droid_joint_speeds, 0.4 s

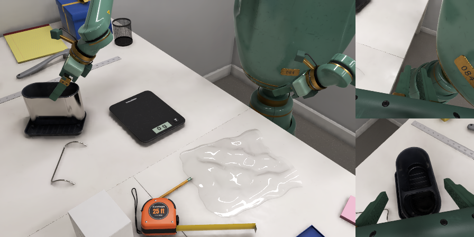R joints 0 106 -30 97 -142 67 91, 343 -711 141, 10 -63 -77, -99 -14 -1, 110. L joints 43 26 -68 120 108 -88 157, 227 -41 91, -44 -59 -68, -80 61 0, 16. Torso joints 374. Camera 1116 -276 705, -76 -8 -65, -11 99 1

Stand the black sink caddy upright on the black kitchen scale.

[-0.13, -0.34, 0.16, -0.34, -0.17, -0.07, -0.16, 0.00, 0.00, 0.00, 0.00, 0.00, 0.00, 0.00, 0.00, 0.85, 0.000]
